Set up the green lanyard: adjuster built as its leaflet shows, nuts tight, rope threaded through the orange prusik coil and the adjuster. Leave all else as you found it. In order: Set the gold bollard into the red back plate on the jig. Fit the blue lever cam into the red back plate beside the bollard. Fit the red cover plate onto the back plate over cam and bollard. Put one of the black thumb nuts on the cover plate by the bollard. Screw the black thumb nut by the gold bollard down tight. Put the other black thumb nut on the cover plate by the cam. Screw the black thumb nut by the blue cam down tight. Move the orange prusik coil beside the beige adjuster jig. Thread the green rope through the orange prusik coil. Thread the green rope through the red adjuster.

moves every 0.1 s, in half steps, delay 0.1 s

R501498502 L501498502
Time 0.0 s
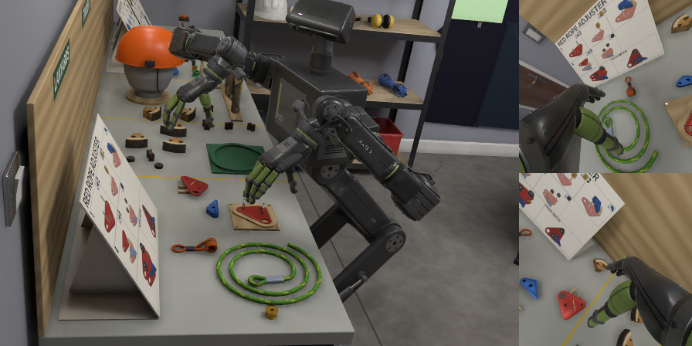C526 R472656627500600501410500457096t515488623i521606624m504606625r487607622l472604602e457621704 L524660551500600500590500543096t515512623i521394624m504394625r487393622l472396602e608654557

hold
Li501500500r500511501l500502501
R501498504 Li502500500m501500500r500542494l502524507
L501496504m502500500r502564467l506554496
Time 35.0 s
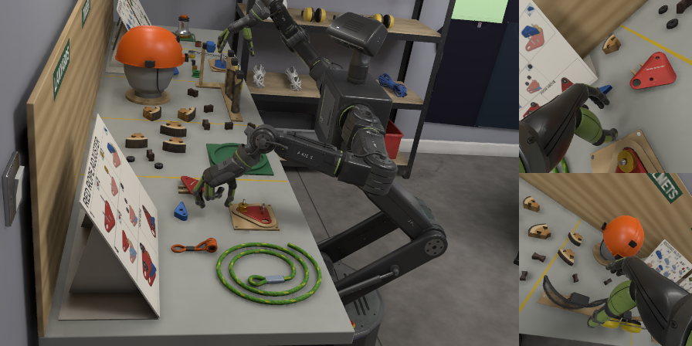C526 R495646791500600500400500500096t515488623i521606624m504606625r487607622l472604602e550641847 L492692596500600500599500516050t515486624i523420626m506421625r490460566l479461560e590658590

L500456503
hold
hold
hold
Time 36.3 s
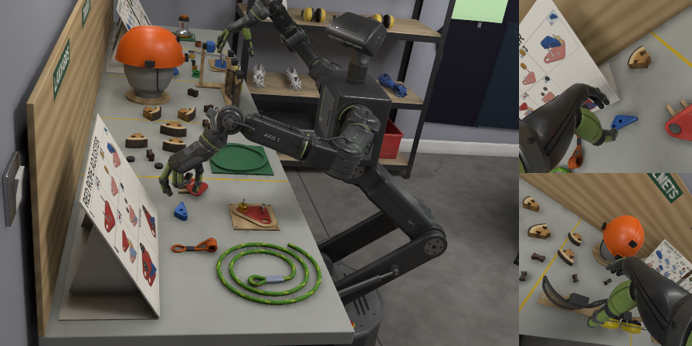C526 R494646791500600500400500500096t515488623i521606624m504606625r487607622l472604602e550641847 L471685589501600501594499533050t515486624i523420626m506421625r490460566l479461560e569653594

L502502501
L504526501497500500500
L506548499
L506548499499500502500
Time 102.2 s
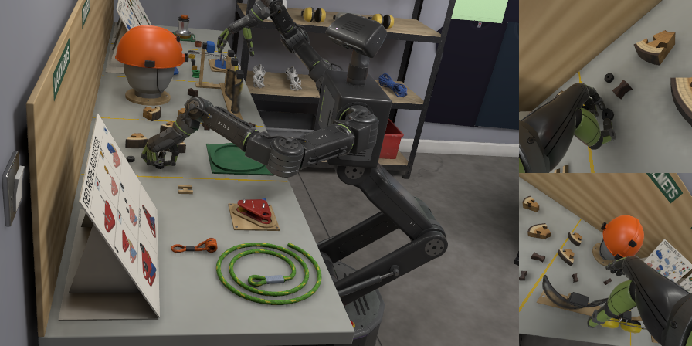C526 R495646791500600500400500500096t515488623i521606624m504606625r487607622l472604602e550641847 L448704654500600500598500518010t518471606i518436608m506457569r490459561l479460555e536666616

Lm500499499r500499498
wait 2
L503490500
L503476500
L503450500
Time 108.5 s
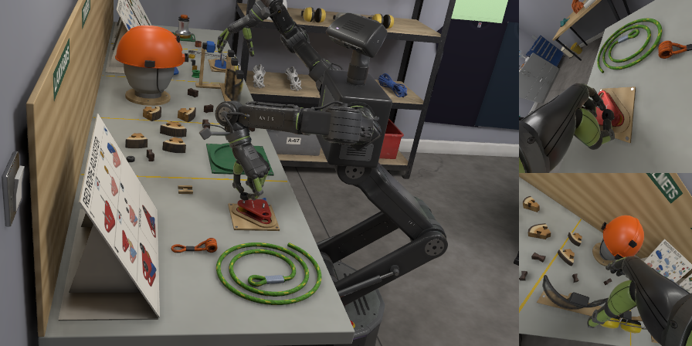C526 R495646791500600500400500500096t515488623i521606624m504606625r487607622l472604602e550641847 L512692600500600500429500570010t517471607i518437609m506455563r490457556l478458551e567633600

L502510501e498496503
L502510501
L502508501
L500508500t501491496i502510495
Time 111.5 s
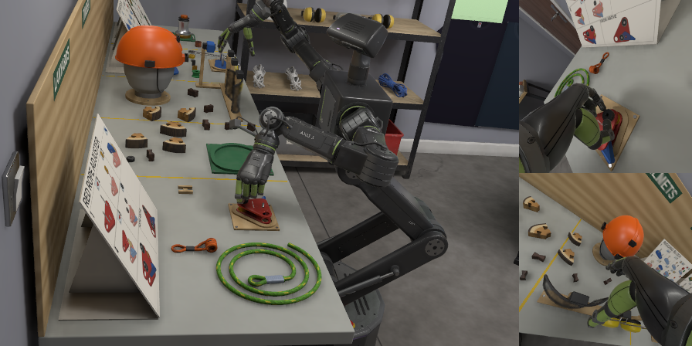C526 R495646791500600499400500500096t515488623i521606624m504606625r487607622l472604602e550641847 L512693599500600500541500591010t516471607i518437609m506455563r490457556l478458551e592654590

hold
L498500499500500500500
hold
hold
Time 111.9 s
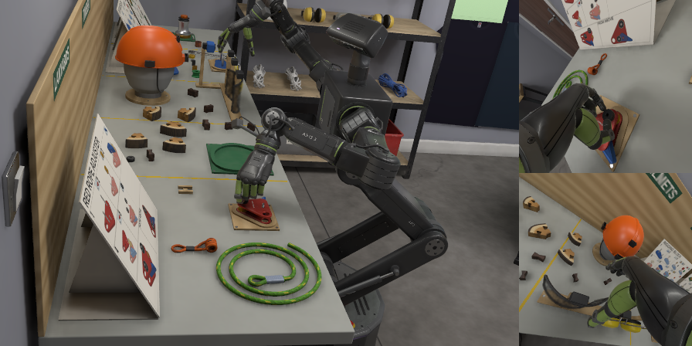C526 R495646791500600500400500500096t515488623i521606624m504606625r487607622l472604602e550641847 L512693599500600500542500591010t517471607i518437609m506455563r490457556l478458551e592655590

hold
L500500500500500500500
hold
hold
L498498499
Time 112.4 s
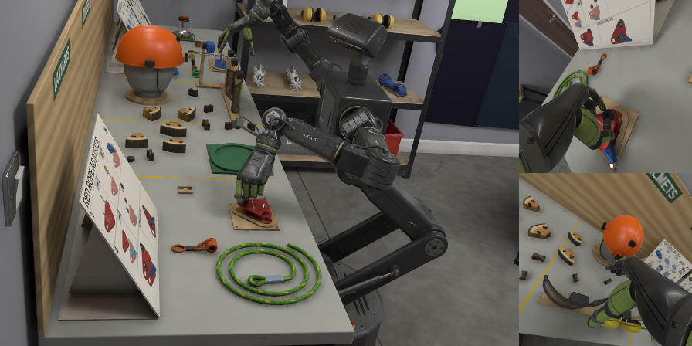C526 R495646791500600500400500500096t515488623i521606624m504606625r487607622l472604602e550641847 L512693599500600500542500591010t517471607i518437609m506455563r490457556l478458551e592655590

L500498500500500500500
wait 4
L498500499t501494497i501507497
L497502498500498500500t500499500i500501500
L495502496t500502500i500498500
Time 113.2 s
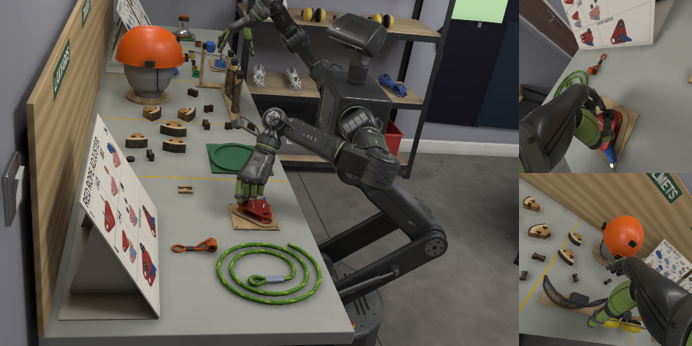C526 R495646791500600500400500500096t515488623i521606624m504606625r487607622l472604602e550641847 L512693599500600500542500591010t517471607i518438609m506455563r490457556l478458551e592655590

Lt500505501i500496500
Lt500507501i499491500m500501502r500501502l500501501
Lt500507500i499493499m500502506r500502503l501502503
Lt500505499i499496499m500502507r500502507l501503504
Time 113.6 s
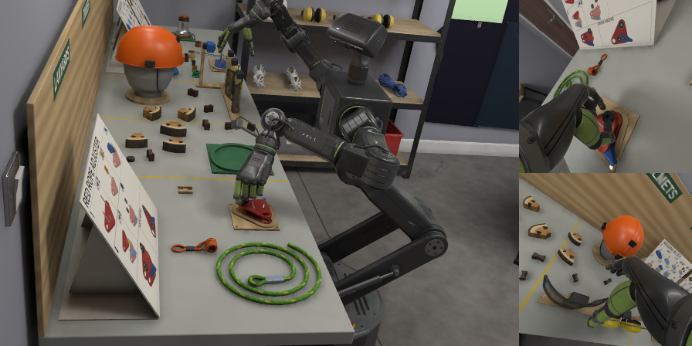C526 R495646791500600500400500500096t515488623i521606624m504606625r487607622l472604602e550641847 L511694598500600500542500591019t516477609i517432609m506455564r490457557l478459552e592655590

Lt501499498m500501507r500501504l501501505
L502500504t501497499m500500506
L501504508t500496499r500500502l500500503
L503504510500498500500
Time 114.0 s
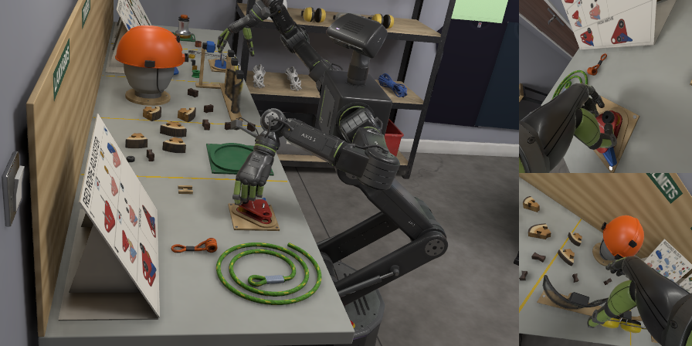C526 R495646791500600500400500500096t515488623i521606624m504606625r487607622l472604602e550641847 L512694599500600500542500591020t517478607i517429608m506457573r490459562l479461557e592655590

L501502506500496500500r500500502l500500502
Lr500500502
L500498500
Lt501497500i501505500r500501502
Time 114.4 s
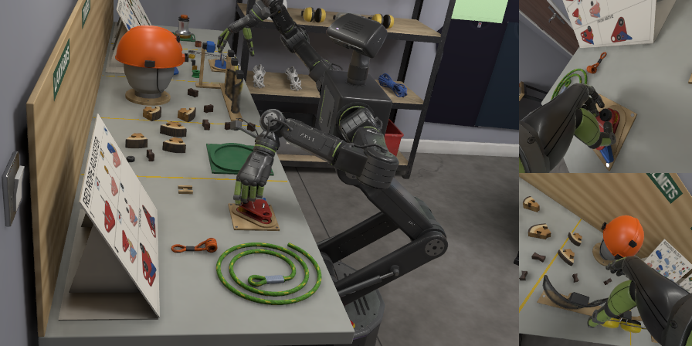C526 R495646791500600500400500500096t515488623i521606624m504606625r487607622l472604602e550641847 L512695600500600500540500592018t516476606i517429608m506457574r490459565l478461559e591655590

Lt501496500
Lt501496500i501505500
Li500505500
Lt500498500i500505500
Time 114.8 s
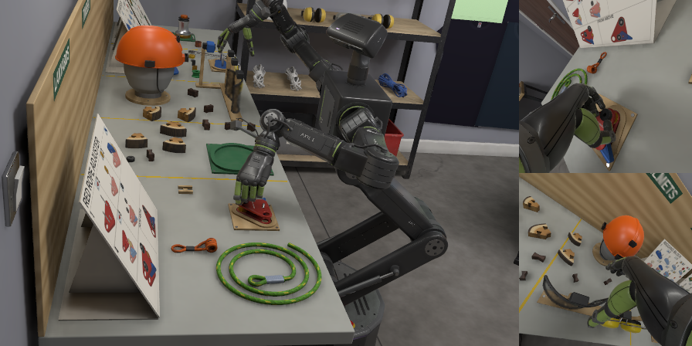C526 R495646791500600500400500500096t515488623i521606624m504606625r487607622l472604602e550641847 L512695600500600500540500592011t517472607i518435608m506457574r490460566l478461559e591655590

Lt500500499i500503498
Lt501491496i502511494m500500498r500500498l501500499
Lt502483491i504517489m500500497r500500497l501500497
Lt502479490i504519488m500500497
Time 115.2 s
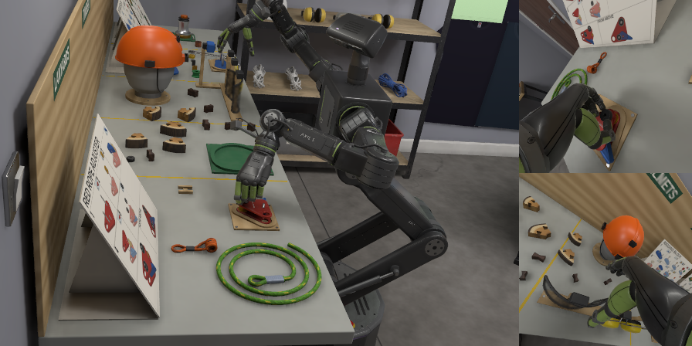C526 R495646791500600500400500500096t515488623i521606624m504606625r487607622l472604602e550641847 L512695600500600500540500592010t517472606i518437608m506457572r490460565l479461558e591655590

Lt502478489i504522487m500500497r500500497
Lt502478489i505522487m500500497r500500497l500500498
Lt502478488m500500497l500500498
L499500502501504498500t502479489m500500497r500500497l500499498
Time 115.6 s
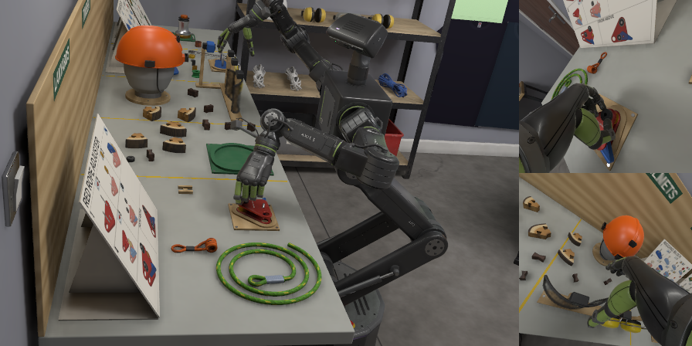C526 R495646791500600500400500500096t515488623i521606624m504606625r487607622l472604602e550641847 L512694600499600500540500592009t518471607i518437608m506457569r490460561l479461555e591655590

L500500500501540498500t501481490i504520488m500500497r500500497l501499498
L498500499500584500500t501482491i504518489m500500497l500499498
L498500499500604503500t501484491i504517490m500500497r500499498l500499498
L498500499500606503500t501485492i503516491m500499498
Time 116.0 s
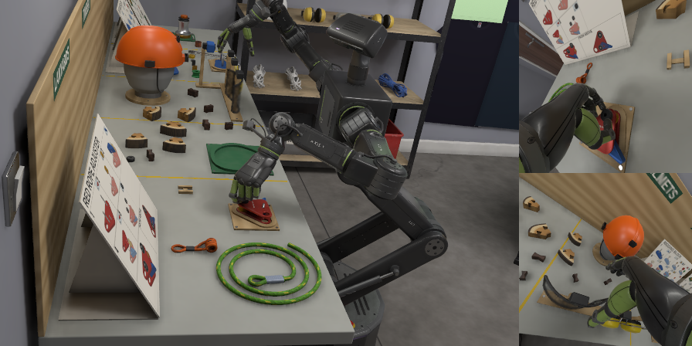C526 R495646791500600500400500500096t515488623i521606624m504606625r487607622l472604602e550641847 L512695599501600500578499562009t518471607i518437608m506457565r490460558l479459553e601664590

L497500500500606503500r500499498l500499498
L497498500500604503500t500486493i503515492m500499499r499499499
L496498502500602503500m500499499r499499499
L496498502499604504500
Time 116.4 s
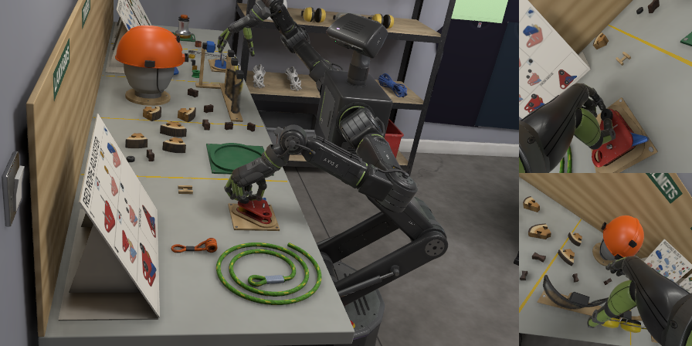C526 R495646791500600500400500500096t515488623i521606624m504606625r487607622l472604602e550641847 L511695599502600500600498491010t518471607i518437608m506455563r490459557l478458551e606669591

L496496502501608506500t500487493r500498499
L496496502502610504500
L496496502500610503500t500487494
L496494502500610503500i503514492
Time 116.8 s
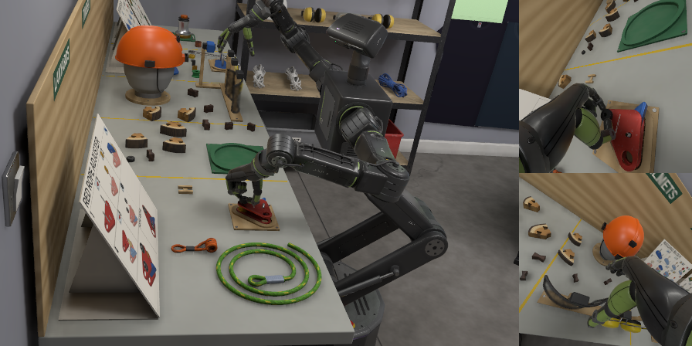C526 R495646791500600500400500500096t515488623i521606624m504606625r487607622l472604602e550641847 L511695599501600500563499423010t519471607i518437609m506455563r490457556l478458551e596659590

L495494504500586503500
L495496504500544503500
L498496503t499488494
hold
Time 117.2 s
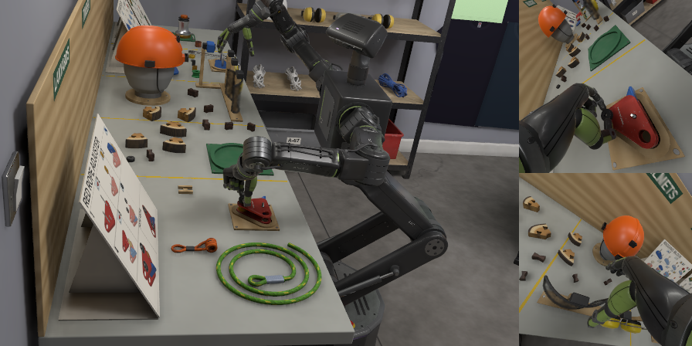C526 R495646791500600500400500500096t515488623i521606624m504606625r487607622l472604602e550641847 L510695599500600500528500404010t519471607i518437609m506455563r490457556l478458551e586653590

hold
hold
L503496500
L505496496498506499500
L502496497498538499500
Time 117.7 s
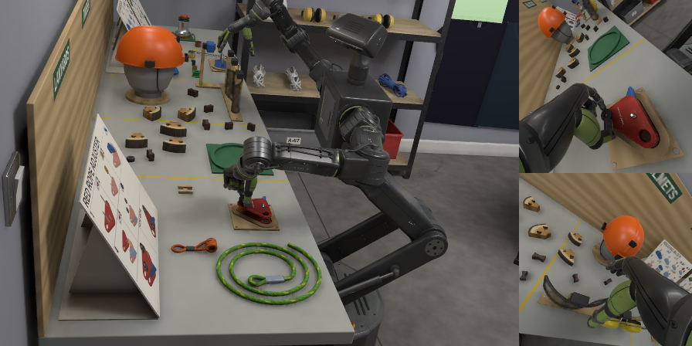C526 R495646791500600500400500500096t515488623i521606624m504606625r487607622l472604602e550641847 L511695599499600500528500404010t519471607i518437609m506455563r490457556l478458551e586653590

L500498500497572500500
L497500500499590502500
L497500500499594502500
L499500502497588500500e430478527
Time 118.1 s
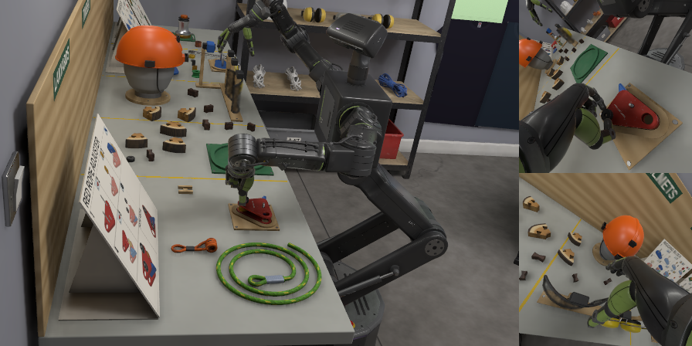C526 R495646791500600500400500500096t515488623i521606624m504606625r487607622l472604602e550641847 L511695599499600500485500401010t518471607i518437609m506455563r490457556l478458551e575649593

L500500503497582500500e441466529
L499500502497584500500e447448535
L499500502497588500500e453438540
L499500502498568499500e466454532
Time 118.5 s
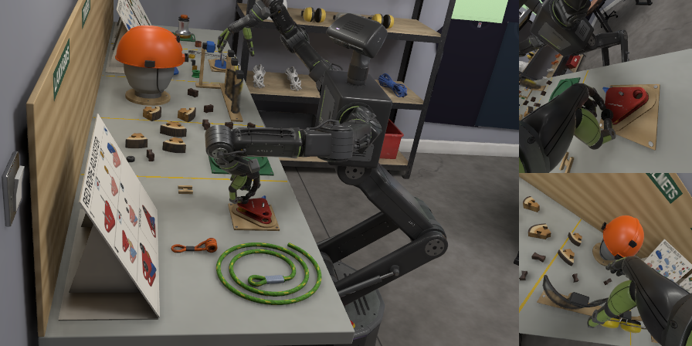C526 R495646791500600500400500500096t515488623i521606624m504606625r487607622l472604602e550641847 L511695600499600500424499435010t519471607i518437608m506455563r490457556l478458551e560639601

L498498499498532499500
L500498497498510499500
hold
hold
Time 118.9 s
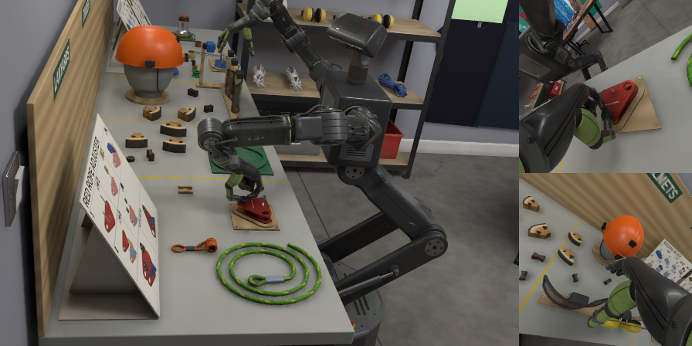C526 R495646791500600500400500500096t515488623i521606624m504606625r487607622l472604602e550641847 L511695600500600500411500454010t518471607i518437608m506455563r490457556l478458551e558637603

L500498500500500500500
hold
hold
hold
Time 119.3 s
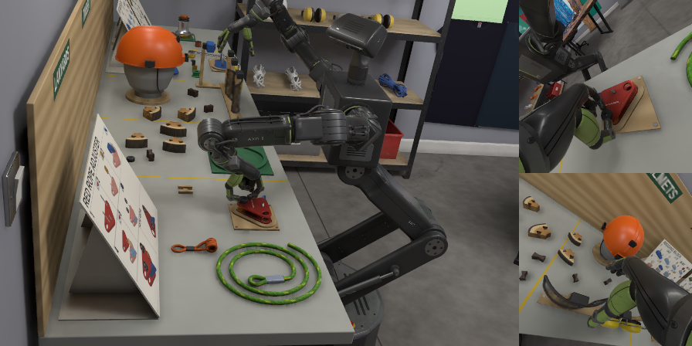C526 R495646791500600500400500500096t515488623i521606624m504606625r487607622l472604602e550641847 L511695600500600501411500455010t518471607i518437608m506455563r490457556l478458551e558637603

hold
Lt499493496i501508496
L497498500497500500500t500499500i500501500
Lt500502500i500498500
Lt500505500i500496500
L500500500t499507500i499494499m500501502r500501502l500501501
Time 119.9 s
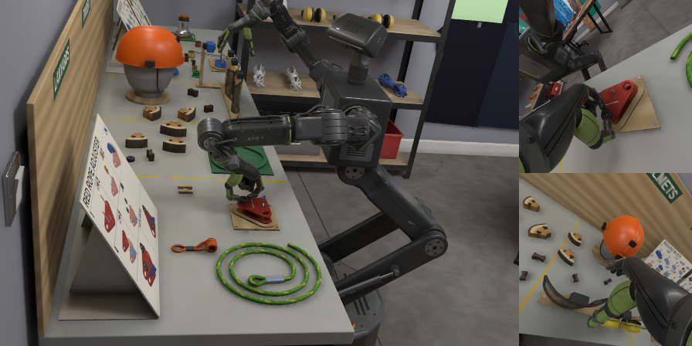C526 R495646791500600500400500500096t515488623i521606624m504606625r487607622l472604602e550641847 L511695600500600501411500455012t518471607i518434609m506455563r490457556l478458551e558637603

Lt499504500i499495499m500501506r500502504l500501504
Li499497499m500502507r500503505l501502506
Li499500500m500501507r500501506l500500504
Li500501500m500500506l500500502
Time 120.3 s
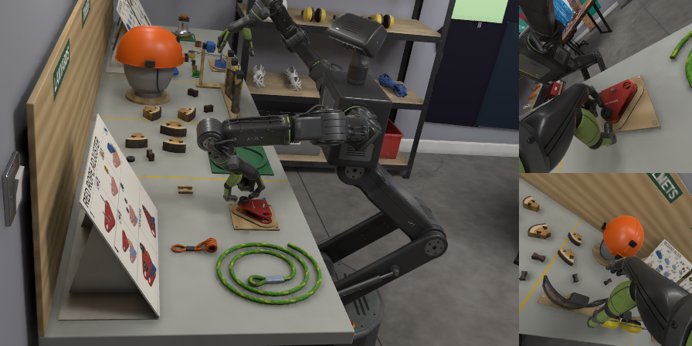C526 R495646791500600500400500500096t515488623i521606624m504606625r487607622l472604602e550641847 L510695600500600500411500455019t517476607i517428608m506457569r490460560l479460555e558637603

L502494501r500499503l500500502
L503492500498480499500r500500502
L501494498498438499500m500500501r500500502e524530478
L502498497500404500500l500500501e546548462
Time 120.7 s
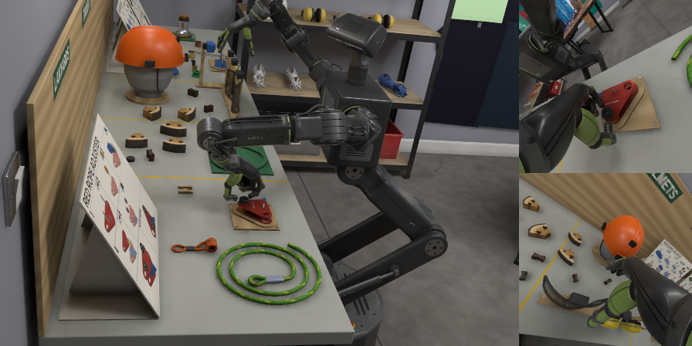C526 R495646791500600500400500500096t515488623i521606624m504606625r487607622l472604602e550641847 L510694600500600499417499445019t517476607i517429608m506456574r490459564l478460558e560639601

L505498494501392498500r500501501l500500501
L505496496501390498500e577542460
L504496498501390498500
L504496498500390500500l501501501
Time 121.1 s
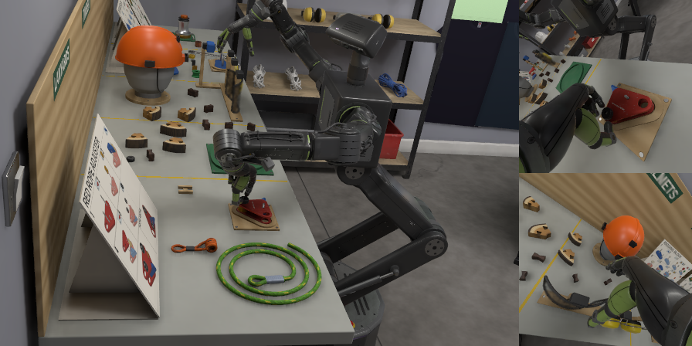C526 R495646791500600500400500500096t515488623i521606624m504606625r487607622l472604602e550641847 L511694599501600499481499402018t517476607i517429608m506457574r490460566l478460559e576648593

L504496501500388500500
L504498501500390500500
L504500501500390500500
L503500502500392500500
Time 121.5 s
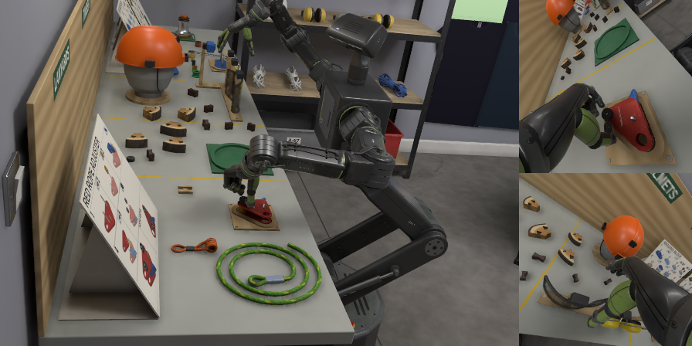C526 R495646791500600500400500500096t515488623i521606624m504606625r487607622l472604602e550641847 L511694599501600499559498419018t517476607i517429608m506457574r490460566l479461559e597660590

L503498502500392500500
L502498504501394498500e547542507
L500500503501398498500
L500500503500398500500
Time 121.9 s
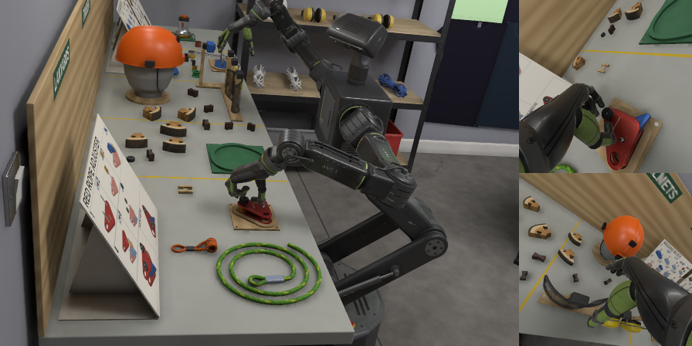C526 R495646791500600500400500500096t515488623i521606624m504606625r487607622l472604602e550641847 L512694599501600500599499484018t517476607i517429608m506457574r490460566l479461559e607668591

L500500503498398499500
L500500503500398497500
L498500503500394497500
L498500503500390497500
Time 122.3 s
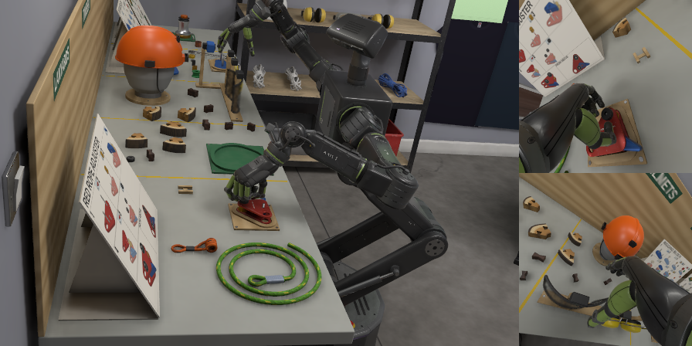C526 R495646791500600500400500500096t515488623i521606624m504606625r487607622l472604602e550641847 L512694600500600500583500555018t517476607i517429608m506457574r490460566l479461559e602663590

L499500504500390497500e412440501
L500500503500390497500
L499496502498388496500e400428518
L499498504499388494500
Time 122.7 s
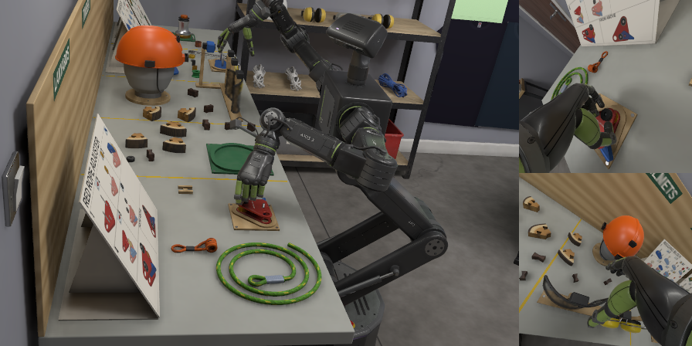C526 R495646791500600500400500500096t515488623i521606624m504606625r487607622l472604602e550641847 L512694600499600501528500596018t517476607i517429608m506457574r490460566l479461559e588654590

L499496504498388496500e412430534
L499500504501390496500
L499494502500390497500
L499496502500394497500t500495500i500505500
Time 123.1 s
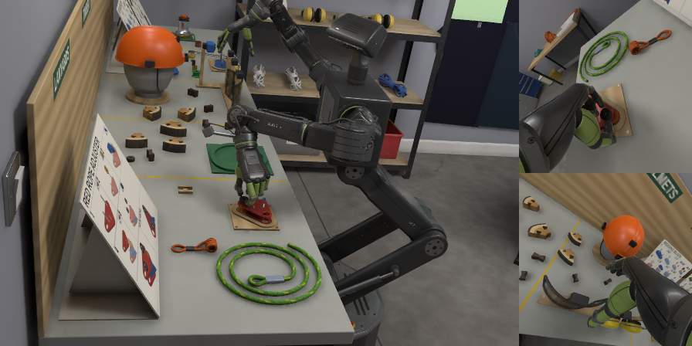C526 R495646791500600500400500500096t515488623i521606624m504606625r487607622l472604602e550641847 L511695601499600500441500581018t517476607i517429608m506457574r490460566l479461559e566638599

L499498502500430497500e464468528
L500500500500472500500i501505500
Li500500499
hold
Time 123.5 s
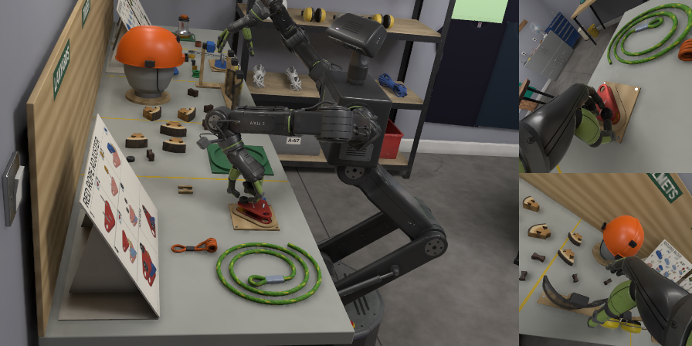C526 R495646791500600500400500500096t515488623i521606624m504606625r487607622l472604602e550641847 L511695600500600499413500549012t517472607i517433608m506457574r490460566l479461559e562634602

Lt500499500
L500500500500506500500t500498499
L502500501500542500500t500497499
L504500501502584501500t500497500
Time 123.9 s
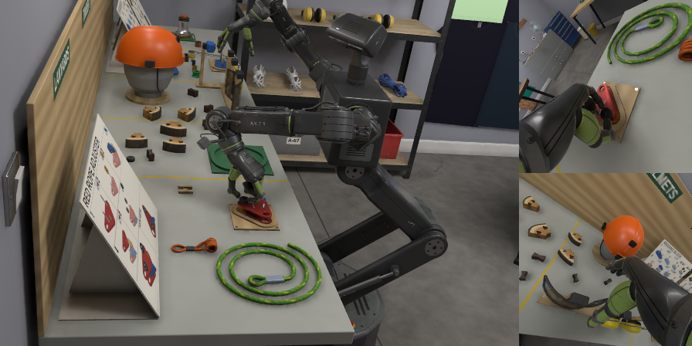C526 R495646791500600500400500500096t515488623i521606624m504606625r487607622l472604602e550641847 L511695600500600499415500553011t517470606i517432607m506457574r490460566l479461559e563634601

L506500499502604501500e560508473
L504500498499610502500t500501500
L504500498499610502500t500495497i501507498m500500499r500499499l500500499e578562459
L502500497502610501500t502486492i503515493m500500497r500500497l500500497e587594457
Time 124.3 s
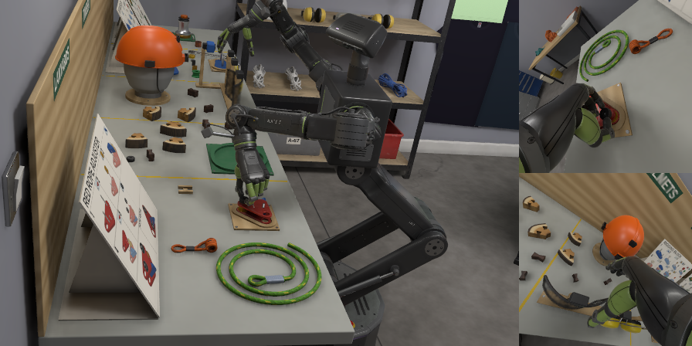C526 R495646791500600499400500500096t515488623i521606624m504606625r487607622l472604602e550641847 L511695601500600500477500597010t518469607i517432607m506457574r490460566l479461559e578641594

L502500494502608501500t502480489i504521489
L502500494500608503500m500500497r500500497
L501502496500610503500t502478488m500500497r500500497l501499498
L498502496500610503500m500500497l501499498
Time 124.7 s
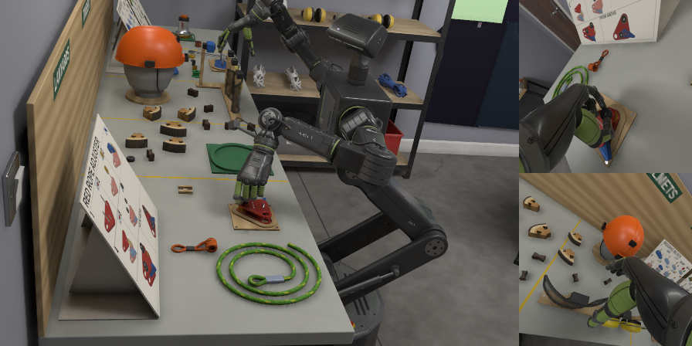C526 R495646791500600500400500500096t515488623i521606624m504606625r487607622l472604602e550641847 L512695600500600501554499584008t517469606i521434608m506457570r490460562l479461556e597661590

L497502498500606503500i500520488m500500497r500500497l501499498e565556506
L497500498500602503500m500500497r500500497l500500498
L498500496502602501500
L498500496502600501500t504479488m500500497r500499498l500500498
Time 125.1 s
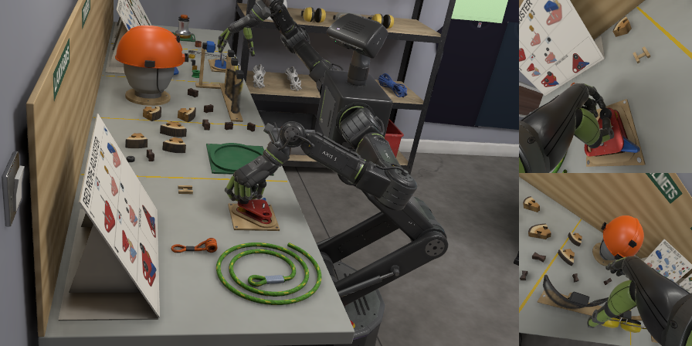C526 R495646791500600500400500500096t515488623i521606624m504606625r487607622l472604602e550641847 L512695600501600499598499522008t518468606i517433608m506456567r490460559l479460554e607669591

L497498498502602504500
L496498499503604502500
L496496499502606501500t500479488m500499498r499499499l500499499
L496496502500608503500
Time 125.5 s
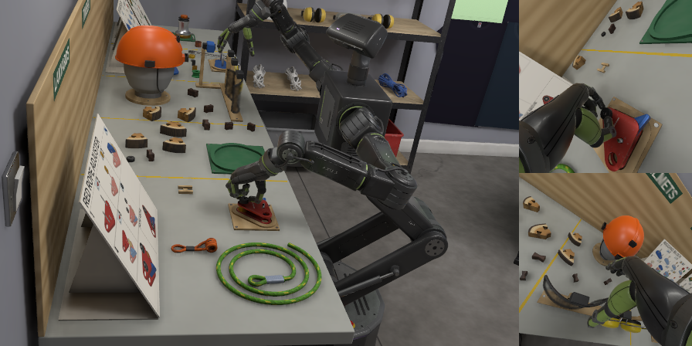C526 R495646791500600500400500500096t515488623i521606624m504606625r487607622l472604602e550641847 L512695599501600499586499449008t521468606i517433608m506456564r491459558l479460552e601663590

L496496502500610503500e416438502
L496496502500610503500r500499499l500499499
L496494502500610503500
L496498505502610501500
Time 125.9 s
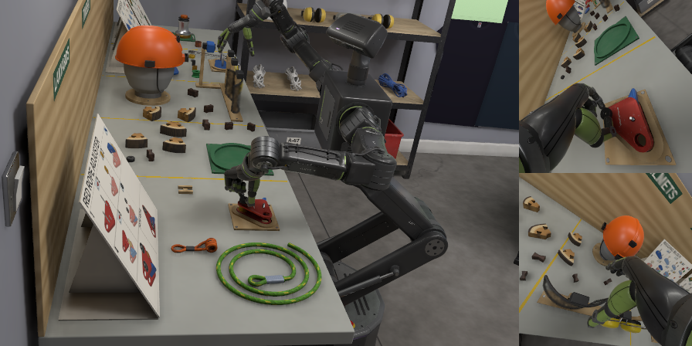C526 R495646791500600500400500500096t515488623i521606624m504606625r487607622l472604602e550641847 L511695599500600499533499406008t521468606i517433608m506455563r490458557l478459551e588654590

L496498505500610500500
L499498504500612500500e408474533
L498498506500606500500e424460538
L500498507498594499500e443444540
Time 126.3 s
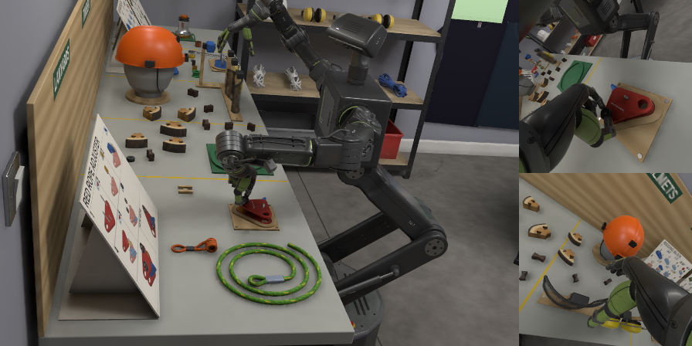C526 R495646791500600500400500500096t515488623i521606624m504606625r487607622l472604602e550641847 L511695599499600500445500416008t520468606i517433608m506455563r490458556l478458551e564645598

L501498506497584500500e457440538
L500498503498558499500t499480489i505521487r500499499
L502496501500526500500
hold
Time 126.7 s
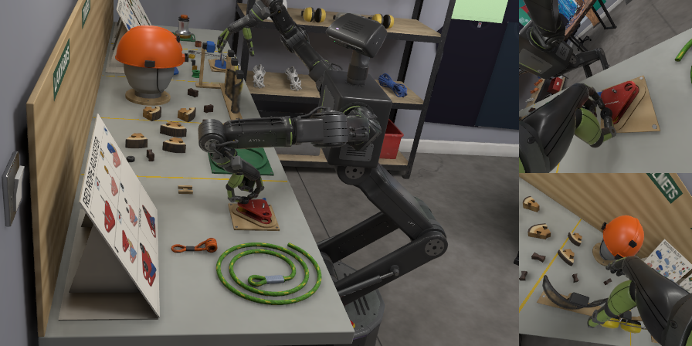C526 R495646791500600500400500500096t515488623i521606624m504606625r487607622l472604602e550641847 L511695600500600500411500454008t520468606i517433608m506455563r490457556l478458551e559637602

hold
hold
hold
Lt499486493i503515492
Lt500497499i501504499
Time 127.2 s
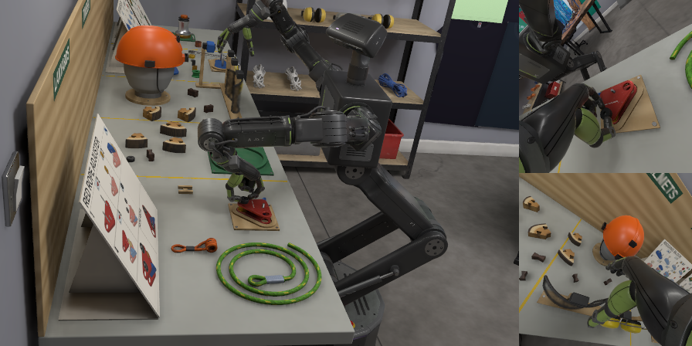C526 R495646791500600500400500500096t515488623i521606624m504606625r487607622l472604602e550641847 L511695600499600500411499455008t520468607i517433608m506455563r490457555l478458551e559637602

Lt500502500i500499500
Lt500504501i500496500
Lt499505500i499495500
hold
